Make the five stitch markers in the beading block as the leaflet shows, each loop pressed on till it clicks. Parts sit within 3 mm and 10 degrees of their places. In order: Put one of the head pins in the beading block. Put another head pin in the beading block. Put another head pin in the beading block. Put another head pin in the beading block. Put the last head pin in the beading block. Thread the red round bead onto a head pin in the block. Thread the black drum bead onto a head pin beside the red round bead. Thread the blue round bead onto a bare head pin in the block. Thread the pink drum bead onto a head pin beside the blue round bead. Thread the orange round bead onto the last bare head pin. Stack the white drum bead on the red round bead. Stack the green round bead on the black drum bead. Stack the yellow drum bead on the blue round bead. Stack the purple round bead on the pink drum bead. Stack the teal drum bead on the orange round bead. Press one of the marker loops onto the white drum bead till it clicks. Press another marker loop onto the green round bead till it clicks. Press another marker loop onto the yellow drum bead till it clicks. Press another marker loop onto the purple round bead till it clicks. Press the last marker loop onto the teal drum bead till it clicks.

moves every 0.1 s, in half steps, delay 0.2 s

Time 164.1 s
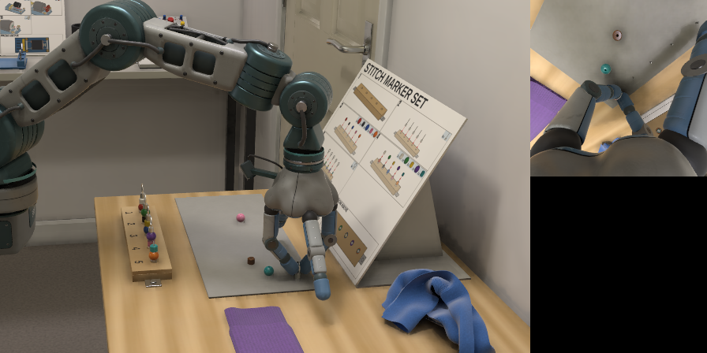C520 R517635532500600500597500524000t500492657i626500636m500509657r374500636e448552546

R442470503
R418470502
R406468503
R398468504
R396472505
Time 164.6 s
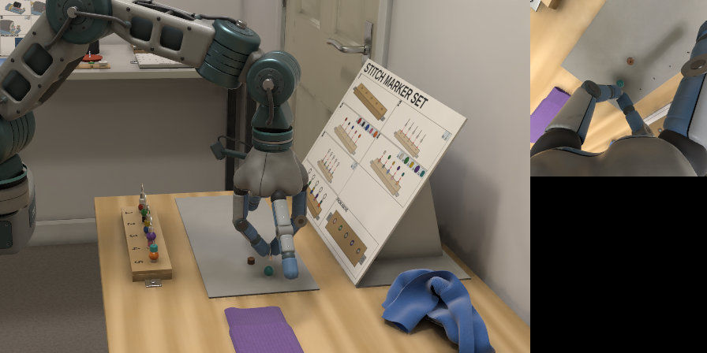C520 R500627533501600500597499524000t500492656i626500636m500508656r374500636e432540545

R393476504e402464494
R393480504
R399484503
R408492504
R429502502
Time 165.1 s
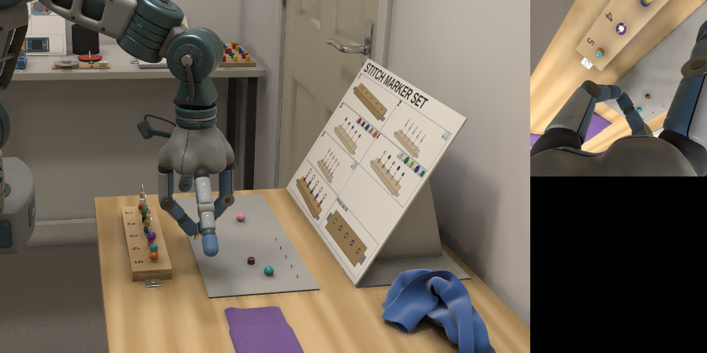C520 R473621534501600500597499524000t500492656i626500636m500508656r374500636e406530545

R451508501
R477508501
hold
hold
R501500502
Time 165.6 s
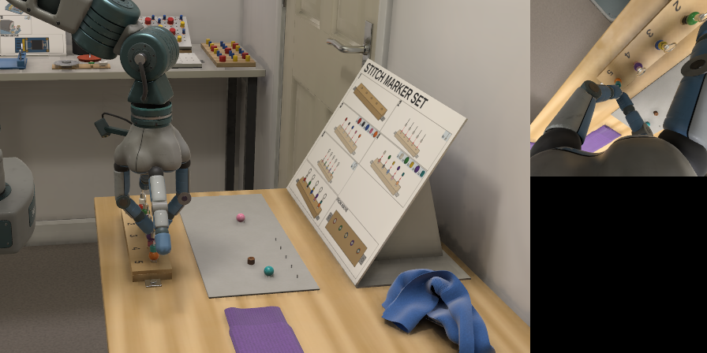C520 R461622534501600500597499524000t500492656i626500636m500508656r374500636e396528545

hold
hold
hold
R500502500
R500506500
R500508500
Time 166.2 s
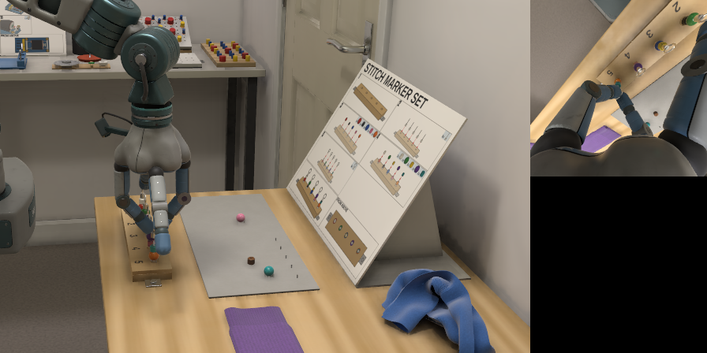C520 R462622534500600500597500524000t500492656i626500636m500508656r374500636e396528545

R502510499
R502510499
R500508500
R498506501
R498506501
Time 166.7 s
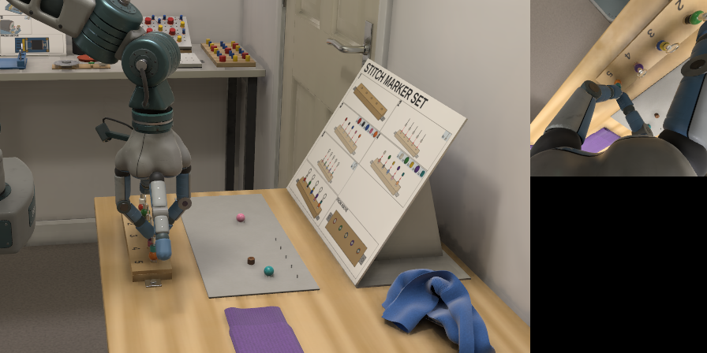C520 R462624534500600500597500524000t500492656i626500636m500508656r374500636e397528545

R500504500
hold
hold
R500502500t500505498m500492495
Rt500507496m500491494
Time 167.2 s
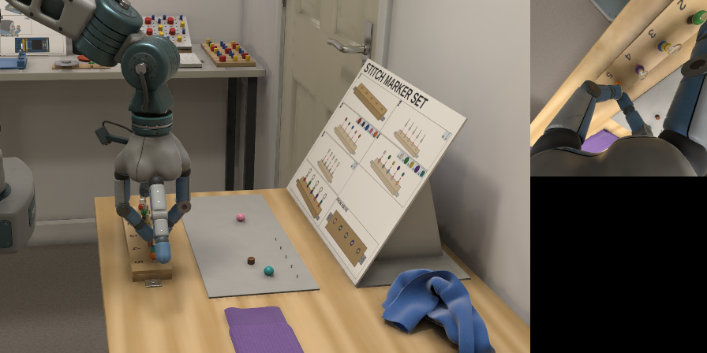C520 R462625534500600500597500524000t500492656i626500636m500508656r374500636e398528545

Rt500509495m500490493
Rt500509494m500489492
Rm500488492
Rm500486491
Rt500507496
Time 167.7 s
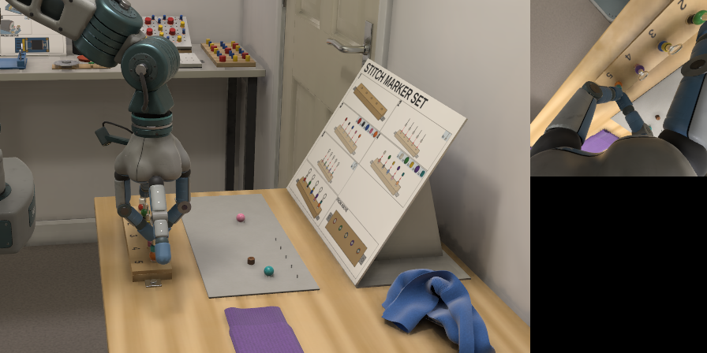C520 R462626534500600500597500524000t500496654i626500636m500505654r374500636e398528545

Rt500506496
hold
hold
R500502500
R500506500
R500512500
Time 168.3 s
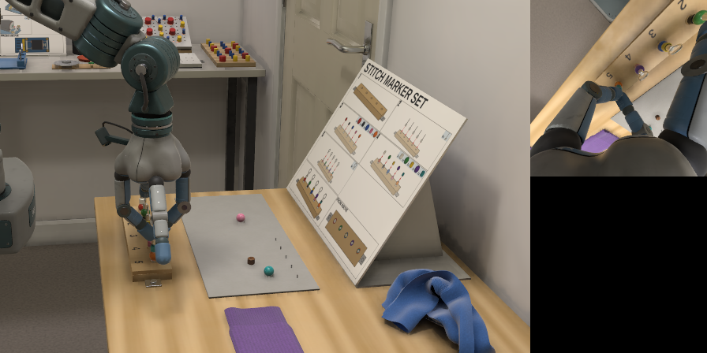C520 R462626534500600500597500524000t500496654i626500636m500505654r374500636e398528545

R500518500t500500501m500498499
Rm500497499
Rt500500502m500496498
R500508500t500499503m500494498
R500502500t500498503m500492497
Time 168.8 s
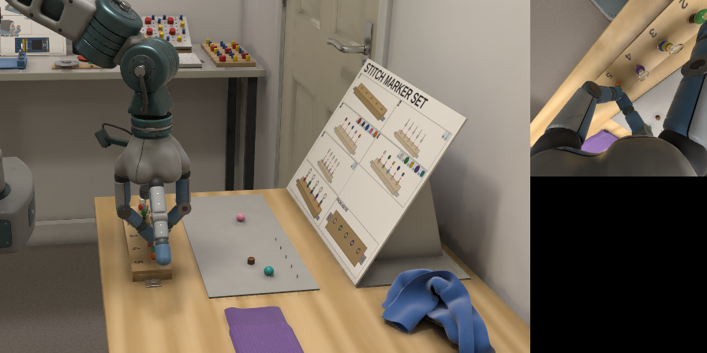C520 R462626534501600500597499524000t500496654i626500636m500506654r374500636e398528545

R500502500t500497503m500490495
R500502500
hold
hold
Rt500500498m500500498
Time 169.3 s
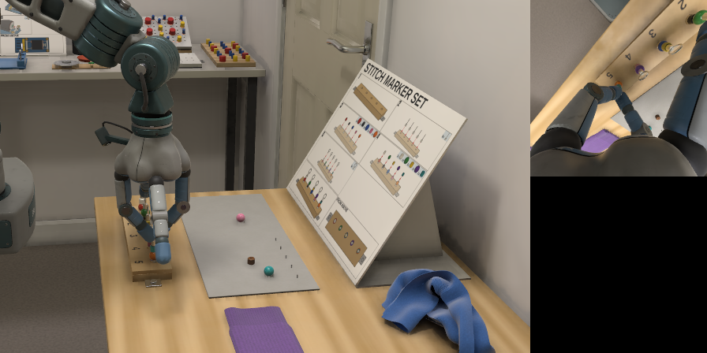C520 R462625534500600500597500524000t500495657i626500636m500505655r374500636e398528545

R500502500t500499499m500501499
Rt500497501m500503500
R500498500t500494501m500505500
R497490503t500491501m500507500
R494480507t500478501i499500501m500519502r501500501
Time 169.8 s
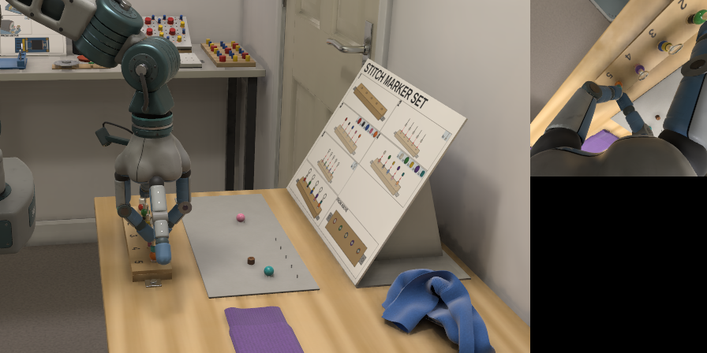C520 R462625534500600500597500524000t500492656i626500636m500508655r374500636e398528545

R486466513t500480501i498500502m500519502
R479454517t500486501m500515502r502500502
R473442524t500496500m500507501
R467436531
R464436533t500501500
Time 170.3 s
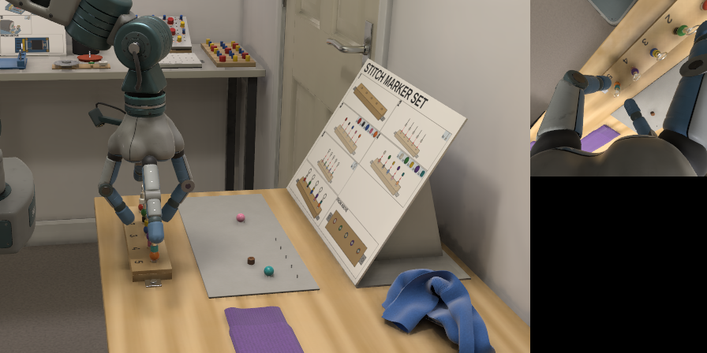C520 R457615538501600500597499524039t500470658i625500637m500528657r375500637e389527547

R466444532
R472460527
R479478522m500499500
R488492512t500501500
hold
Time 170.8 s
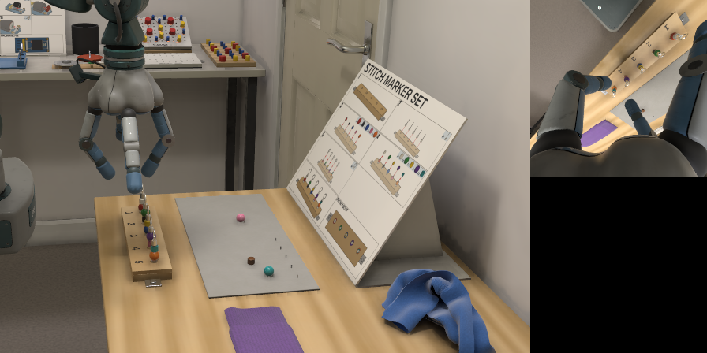C520 R450603545501600500597499524039t500471658i624500638m500529657r376500638e378527548

hold
hold
hold
hold
hold
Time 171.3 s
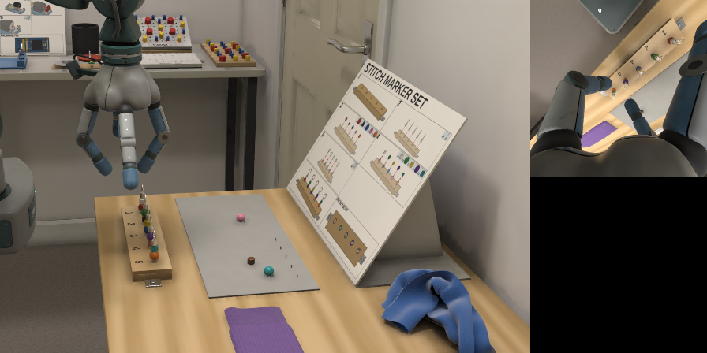C520 R449603546500600500597500524037t500472658i624500638m500528657r376500638e377527548

hold
hold
hold
hold
hold
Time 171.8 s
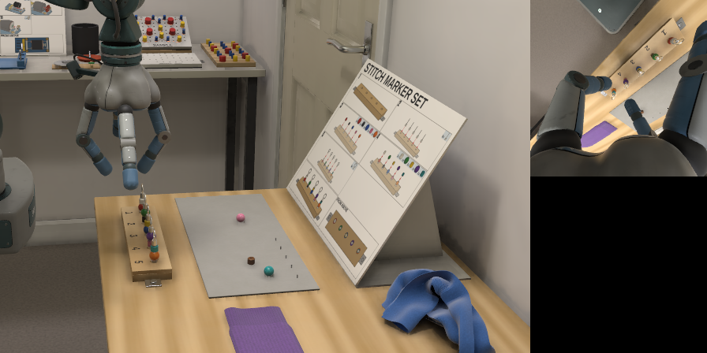C520 R449603546500600500597500524037t500472658i624500638m500528657r376500638e377527548

done
